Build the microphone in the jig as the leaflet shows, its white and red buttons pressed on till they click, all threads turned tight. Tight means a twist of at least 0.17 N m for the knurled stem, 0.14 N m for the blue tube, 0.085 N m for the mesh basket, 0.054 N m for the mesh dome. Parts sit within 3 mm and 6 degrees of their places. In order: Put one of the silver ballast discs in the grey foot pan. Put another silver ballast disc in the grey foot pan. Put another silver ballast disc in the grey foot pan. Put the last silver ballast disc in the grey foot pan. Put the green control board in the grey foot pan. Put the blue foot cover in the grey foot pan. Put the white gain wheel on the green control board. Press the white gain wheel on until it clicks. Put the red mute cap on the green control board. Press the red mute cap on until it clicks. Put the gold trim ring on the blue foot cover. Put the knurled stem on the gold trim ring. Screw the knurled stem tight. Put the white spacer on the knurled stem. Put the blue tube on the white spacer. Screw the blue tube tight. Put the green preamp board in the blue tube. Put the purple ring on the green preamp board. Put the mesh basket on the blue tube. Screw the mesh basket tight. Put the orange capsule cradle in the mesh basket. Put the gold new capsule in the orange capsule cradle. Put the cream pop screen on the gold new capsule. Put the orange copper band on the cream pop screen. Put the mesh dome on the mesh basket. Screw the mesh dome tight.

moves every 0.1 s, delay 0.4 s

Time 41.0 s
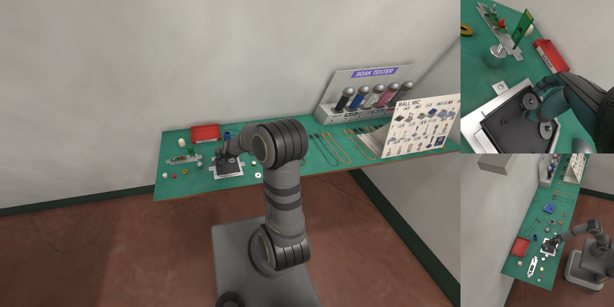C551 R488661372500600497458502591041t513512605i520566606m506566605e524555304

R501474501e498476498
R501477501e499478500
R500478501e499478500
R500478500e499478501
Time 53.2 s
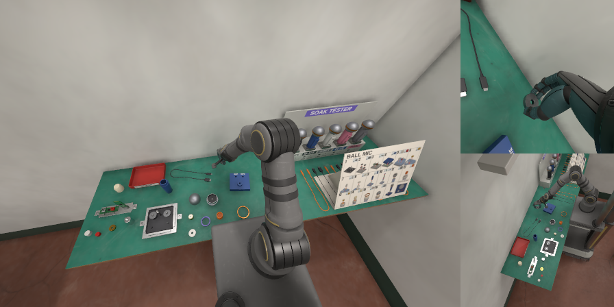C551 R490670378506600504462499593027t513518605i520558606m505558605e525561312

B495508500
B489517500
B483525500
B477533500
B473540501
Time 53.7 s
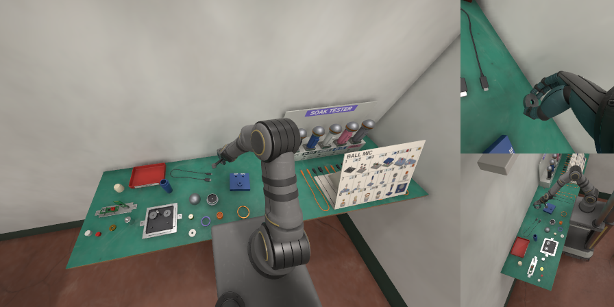C551 R490670378506600503462499593027t513518605i520558606m505558605e524561311

B469546501
B466551501
B464554500
B463556500
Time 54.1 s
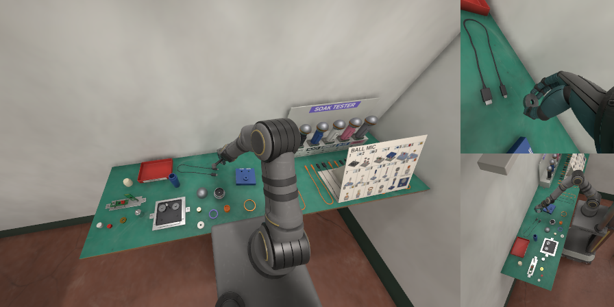C551 R490670378506600503462499593027t513518605i520558606m505558605e525561312

B463556501
B463555501
B464553501
B467549500
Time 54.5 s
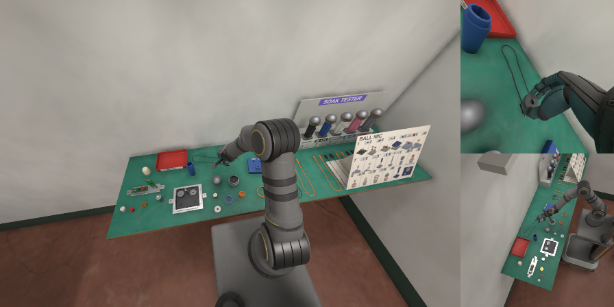C551 R490670378506600504462499593027t513518605i521558606m505558605e525561312

R501500500 B471544500
B475538501
B479531501
B485523500
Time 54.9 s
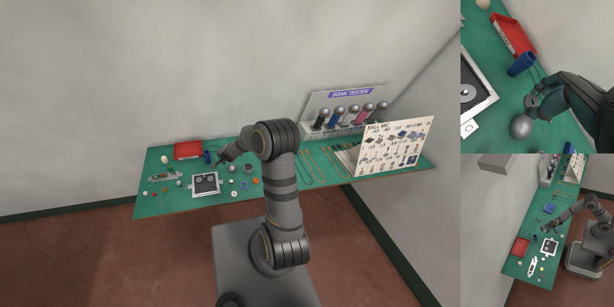C551 R490670378507600504462499593027t513518605i521558606m505558605e525561313

B490514500
hold
hold
hold
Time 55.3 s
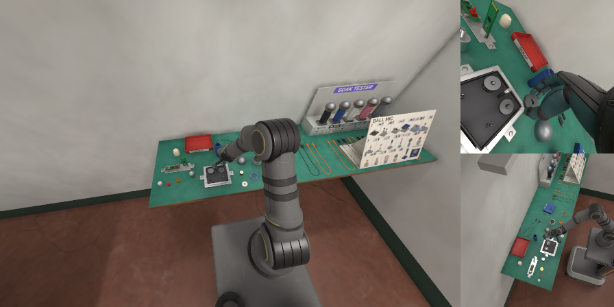C551 R490670378507600504462499593027t513518605i521558606m505558605e526561313

hold
hold
hold
hold
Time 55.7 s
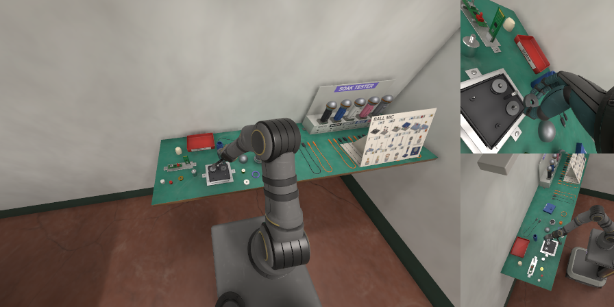C551 R490670378506600504462499593027t513518605i521558606m505558605e525561312

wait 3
R501507500
R501515499499500501500
R501524499
R501527500499500501500
R501523500
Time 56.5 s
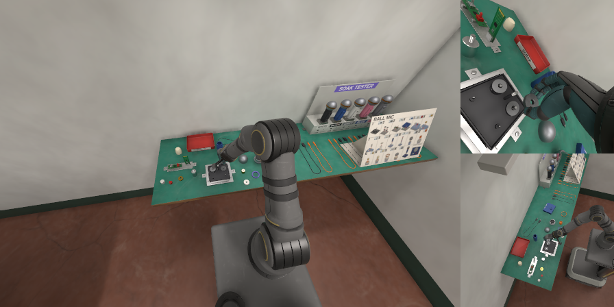C551 R490670378507600504462499593027t513518605i521558606m505558605e525562313

R501516500
R501511500
R501508500
R501508500
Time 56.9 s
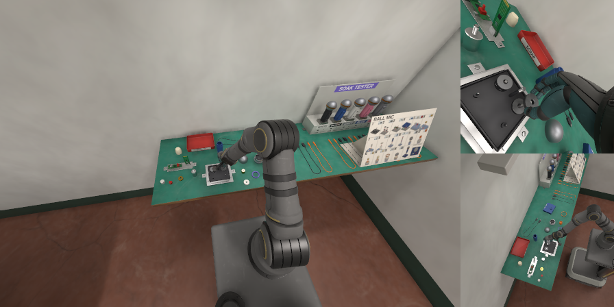C551 R490679377506600502462500593027t513518605i521558606m505558605e528568319

R500507500
R500505500
hold
hold
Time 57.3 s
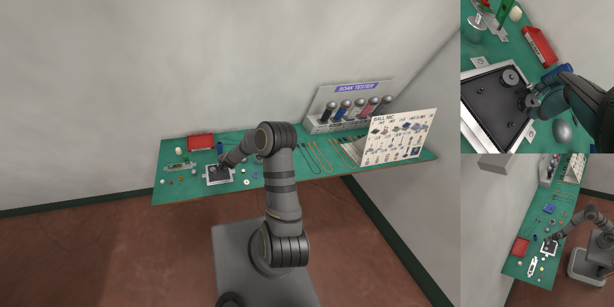C551 R490683377505600502462500593027t513518605i521558606m505558605e529571322

hold
Rt500503500i500499500m500499500
Rt501500500i500499500m500499500
Rt500499500i500501500m500501500
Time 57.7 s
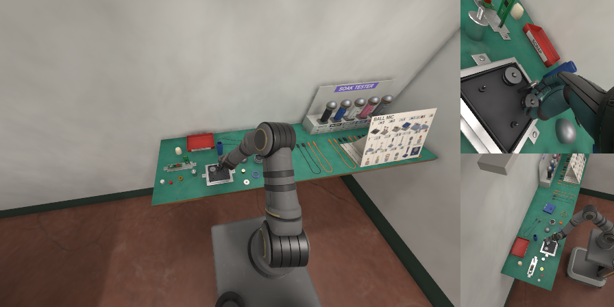C551 R490685377505600502462500593027t513518605i521558606m505558605e529572323

Rt500498500i500502500m500502500
Rt500498500i500503500m500503500
R501500500t500497500i500503500m500503500
Rt500495500i500507500m500506500
Rt500497500
Ri499504499
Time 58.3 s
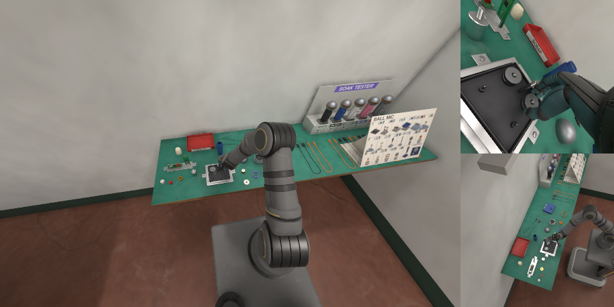C551 R490685377505600502462500593031t513516605i521560606m505560606e529572323

hold
hold
hold
hold
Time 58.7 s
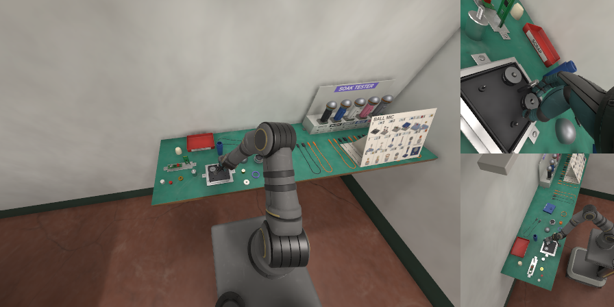C551 R490685377505600502462500593041t513513605i520566605m505566606e529572323

hold
R500492500
R500483500
R500470500
R501461500
R501455500
R501455500
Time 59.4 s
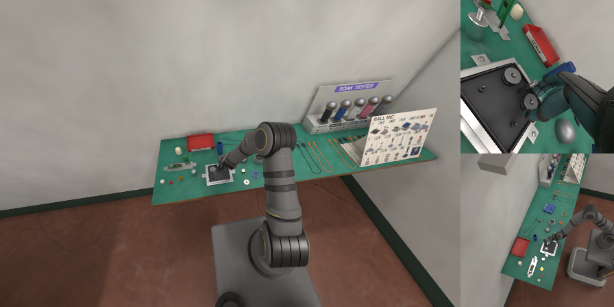C551 R490682377505600502462500593041t513512605i520566605m505566606e529570321

R500463500
R500474500
R500486500
hold
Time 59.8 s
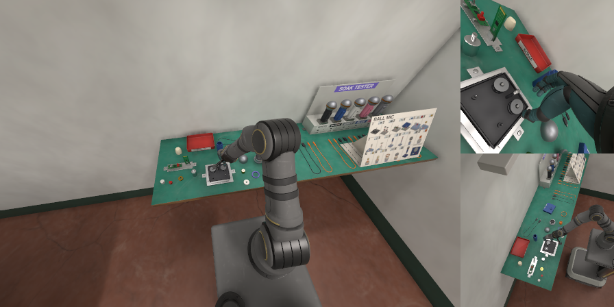C551 R490667377505600503462500593041t513512605i520566605m505566606e524559310

R501499501
hold
hold
hold
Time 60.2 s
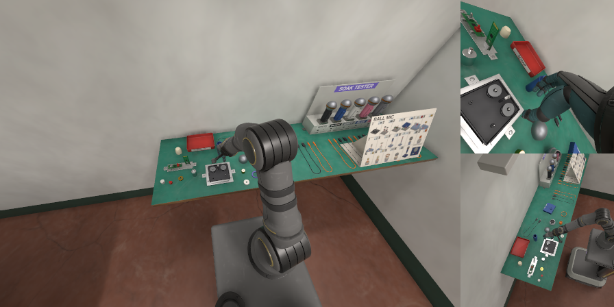C551 R490660377505600502462500593041t513512605i520566605m505566606e519556303

hold
R501502500
R500508500e501508500
R500516500e500517500
R501525500e503524502
R501530500e508527507
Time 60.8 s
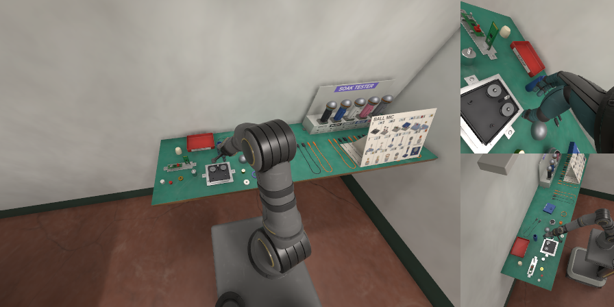C551 R490660377505600502462500593041t513512605i520566605m505566606e519556303

R501528500e506526505
R501525501e502525502
R500523500e500524500
R500523500e500524500
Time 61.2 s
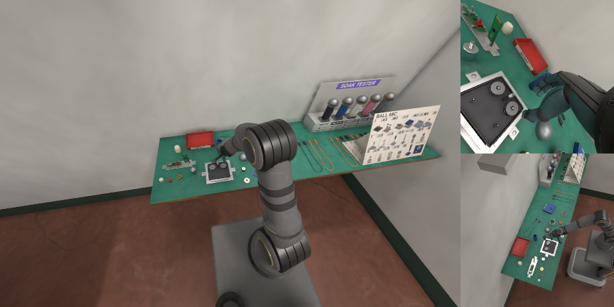C551 R490662377505600502462500593041t513512605i520566605m505566606e521556305

R500521500e497523497
R501515500e492519492
hold
hold
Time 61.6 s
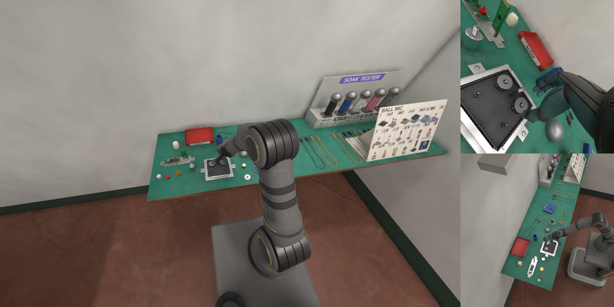C551 R490662377506600502462500593041t513512605i520566605m505566606e521557305

hold
hold
hold
R500491500t500503499i500499500m500497499
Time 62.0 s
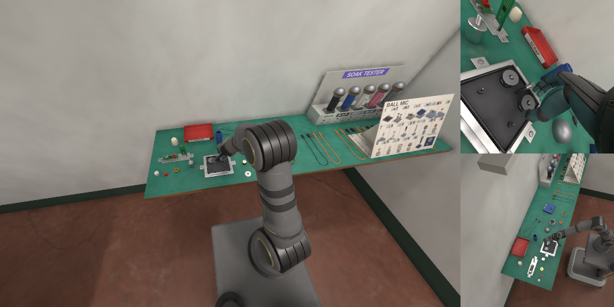C551 R490660377505600502462500593041t513512605i520566605m505566606e519556303

R499481501t500507499i500495500m500494499
R489469502500501501500t500506500
R478464503i500496500m500495500
R461466504499503501500t500503500i500496500m500496500
R446474505499506501500i500496500
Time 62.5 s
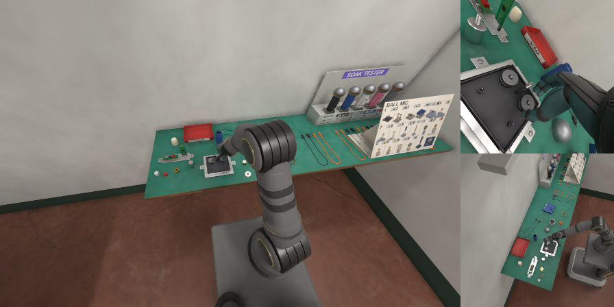C551 R490659377506600502462500593038t513514605i520566605m505565605e516555300

R433480506499507501500t500505499i500498500
R428483507500507501500t500499500i500501500
R427486507500507502500t500503500i500499500m500498500
R428489507500507502500t501512497i499493499m500494498
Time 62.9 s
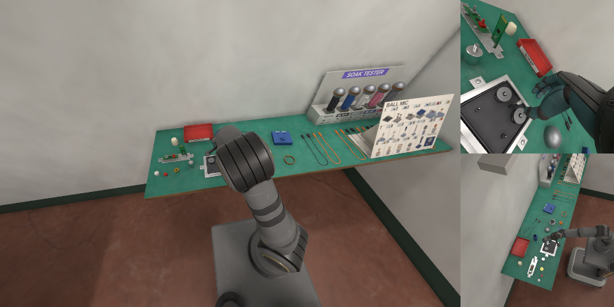C551 R480647378504600501464500593027t513519605i520560605m505558605e500558289

R428496507500507502500t499500500i500498500m500501500
R429505507500507503500t499497501
R440522505500505503500
R456537504500504502500m500501501
